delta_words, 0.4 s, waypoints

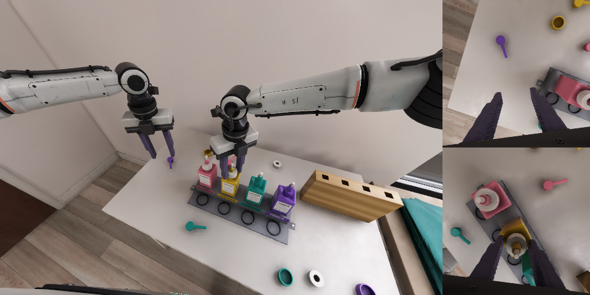R 36 420 304, 0 100 0, 88 0 47, 47. L -209 389 361, 0 100 0, 99 0 14, 54. Base. Camera 587, 0 71 71, 100 0 0

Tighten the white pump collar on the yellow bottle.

R right 0 ccw 50 L right 0 B501500500
